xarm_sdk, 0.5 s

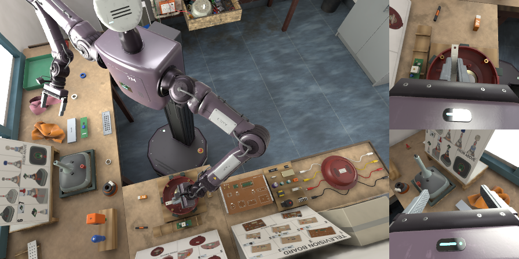R 347 -439 305, 82 7 -57, 9 -100 0, 110. L 397 319 108, 46 -45 -76, -70 -71 -1, 11. Base. Camera 444 507 1255, -35 -24 -91, -51 86 -3
right.set_servo_cartesian([347.1, -439.1, 304.7, 179.9, -55.1, 5.1])
right.set_gripper_position(850)
left.set_servo_cartesian([397.2, 319.3, 108.4, -179.6, -40.3, -44.9])
left.set_gripper_position(82)
base.move(0.0, 0.0, 0.0)

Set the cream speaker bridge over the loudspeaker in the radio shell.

right.set_servo_cartesian([346.5, -439.2, 304.8, 179.9, -55.1, 5.1])
left.set_servo_cartesian([340.3, 308.1, 91.1, -180.2, -39.8, -45.1])
left.set_gripper_position(0)
base.move(-0.2, -0.1, 0.0)
